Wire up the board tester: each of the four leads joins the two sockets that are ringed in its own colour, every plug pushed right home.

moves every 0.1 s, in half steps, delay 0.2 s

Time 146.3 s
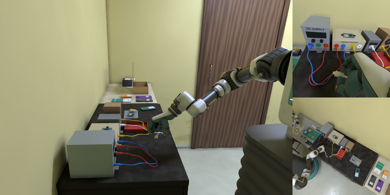C517 R511609460481588457408500540004t518531606i519557609m507545563r490543557l478542551e614551505

R463504547501556498500
R460510548501556498500
R457514548502554497500
R456518547502554497500
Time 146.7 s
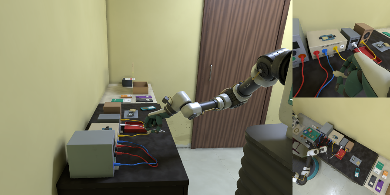C517 R503609471468589468429500571004t518531607i518557609m507545563r489543556l478542551e614572492

R453522547501554498500
R451526546501554498500
R446528547501552498500
R440530540501546498500
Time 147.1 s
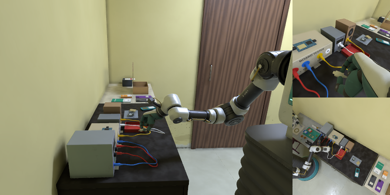C517 R496612480460590480455500590004t518531607i518557609m507545563r489543556l478542551e603587475

R437530535501540498500
R439526525501526498500
R444518516
R458512506
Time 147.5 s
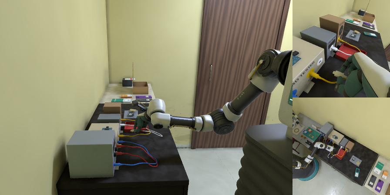C517 R483619491457590495490501600004t518531607i518557609m507545563r489543556l478542551e586589461

R473504503
R488500499i501493496
Rt499500498i501495497
Rt499499499i501496498m500500501r500500501
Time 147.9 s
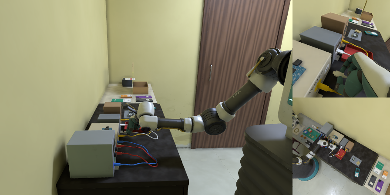C517 R474622494458591498495500600005t518531607i518557609m507545563r489543556l478542551e575587455

Rt500502499i501494498m500500502l501499501
Rr500499502
Rm500500502l501499501
hold
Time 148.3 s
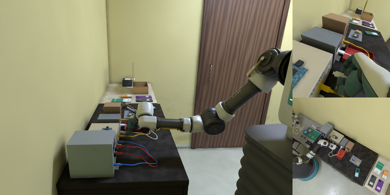C517 R473622494457590498495500600005t518530606i519556608m507545564r490543557l478542552e575586455

R504494498
R506494499
hold
R503496500
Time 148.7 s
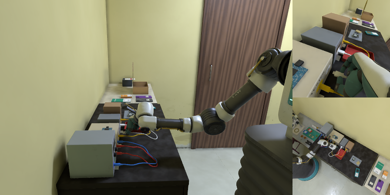C517 R473622493457590498495500600005t518531607i518556609m507544565r490542558l478541553e575586455

hold
hold
R496496499498500503500
R490494500495500506500
R487494501494500508500
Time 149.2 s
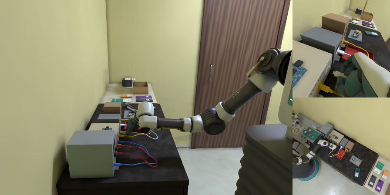C517 R474622494457590498495500600005t518531607i518556609m507544566r490542558l478541553e575586455

R487494501494502508500
R488494499495502506500
R491494498498500503500
R494496498
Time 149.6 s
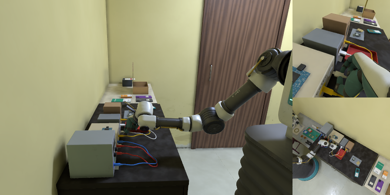C517 R471622494453588494496504600005t518531607i518556609m507544566r490542558l478541553e574586456

R497498498
R497496498
R497496498
R497494498
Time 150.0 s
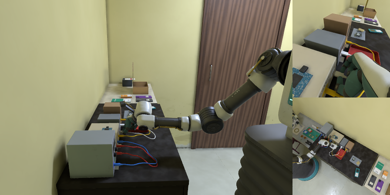C517 R469622494452588494495505600005t518531607i518557609m507544566r490542558l478541553e573585455

Rt500503498i501493496
Rt500504498m500500499r500501499
Ri502492495m500500498l500501499
Rt501505497i502491495r500501498
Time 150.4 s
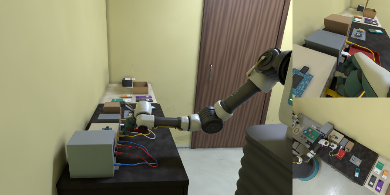C517 R469622494452588494495505600004t518531607i518557609m507544566r490542558l478541553e572585455

Rt501510494i503486491r500500499
Rt502516490i504480486
Rt502518489i504479485
R497496498500502500500
R492498497r500501499
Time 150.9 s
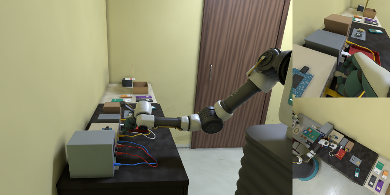C517 R469622494452588494495505600004t518532607i519557609m507544564r490542557l478542552e572585455

R488496496500504500500m500501499l500500499
R486496495500504500500
R484496495500504500500
R484498495500504500500
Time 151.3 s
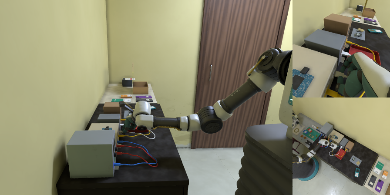C517 R468622494452588494497505600003t517532607i519557610m507545563r490543556l478542551e571584454

R484496498500506503500
R484494498
R484494498499504502500
R483494500
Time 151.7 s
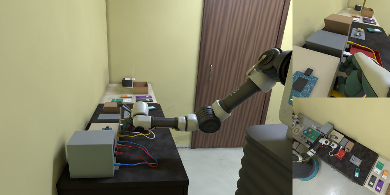C517 R466622493452588496501505600003t515533606i518557610m507545563r490543556l478542551e568583452

R483494500
R483494500502500501500
hold
R486494499
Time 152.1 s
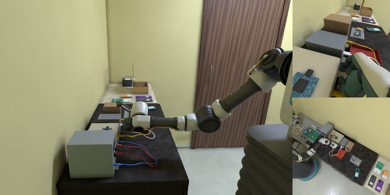C517 R466622493452588496502505600003t514533606i518557610m507545563r490543556l478542551e567582452

hold
R484494501500502500500
R483494500500504500500
R481494499500506503500
R481494499500504503500
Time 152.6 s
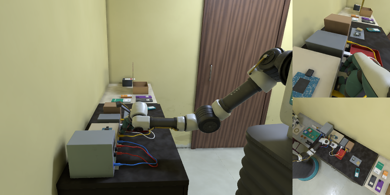C517 R465622493452588497503505600003t514533606i518557610m507545563r490543556l478542551e566582451

hold
R483494500
hold
hold
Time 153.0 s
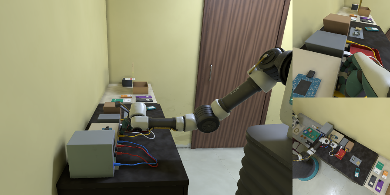C517 R465622493452587498505505600003t513534606i518557610m507545563r490543556l478542551e565581450

hold
R490494500t503509496i502488493
R497494500t501500500i500499500
R502494501t500498500i500502500
R507496500t500495500i500504500
R518498499501496498500t501493500i499509499m500499503r500499502l500499501
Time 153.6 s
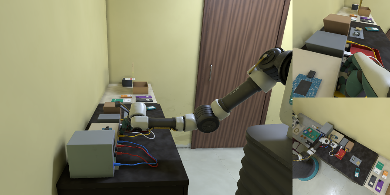C517 R465622493451587498505505600003t512534606i518557610m507545563r490543556l478542551e565581450

R531498495501490498500t504493500i500507498m500499506r500500504l501497503
R539500494500486500500t504493500i500503498r500499504l500499504
R542502494500484500500t502493501m500500506r500497504l501499503
R529502494i500499500m500499505r500497504l500501504
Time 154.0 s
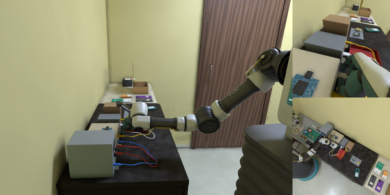C517 R467622494451587497503504600010t516529606i518565609m507544566r490543558l478540552e569583453

Rt500496500m500499505r500499505l501499504
Rt500498500l501499504
R501498498t500503500r500500502
Rt500505500r500500501
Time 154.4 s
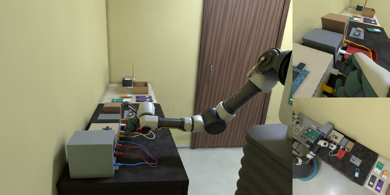C517 R472622493452587494496505600016t518523606i518565608m507543573r490540564l478540557e576586456

Rt500506500
Rt499505500
Rt499505500i500495500
hold
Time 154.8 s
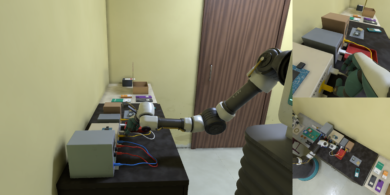C517 R472622493452587494496505600013t518526607i518565608m507543574r490540566l479539559e576587456

R500498500t499504500i500495500
Ri501495500
Rt500503499i501495500
Rt500503499i501495500
